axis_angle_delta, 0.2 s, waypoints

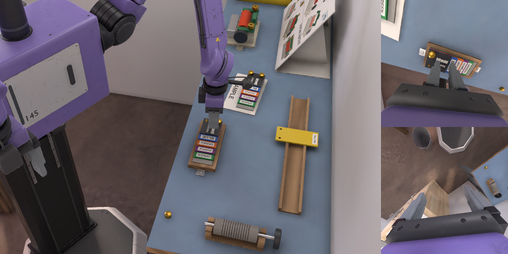R 361 -222 393, 0 0 -100, 0 100 0, 94. L 319 376 85, 0 0 -100, 61 -79 0, 24. Base. Camera 905 -367 1018, -47 52 -71, 74 67 0

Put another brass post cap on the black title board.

right position: 0.1 -0.2 -0.1; rotation: 0.66 0.75 0.01 0.1
left position: 0.9 -2.7 0.3; rotation: 0.00 0.01 1.00 11.0; gripper: 3.3
base: 0.0 0.0 0.0
